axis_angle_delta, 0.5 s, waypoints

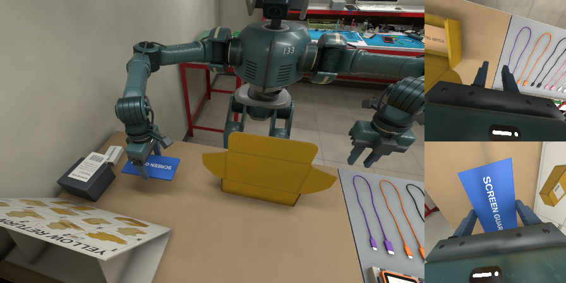R 576 -306 118, 0 -2 -100, 100 6 0, 84. L 463 285 172, -1 0 -100, 0 100 0, 30. Base. Camera 901 -9 606, -68 -20 -71, -26 97 -2

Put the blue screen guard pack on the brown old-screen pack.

right position: -10.8 8.5 1.6; rotation: 0.37 0.10 -0.93 2.1; gripper: 8.2
left position: 0.0 0.0 0.0
base: 0.0 0.0 0.0
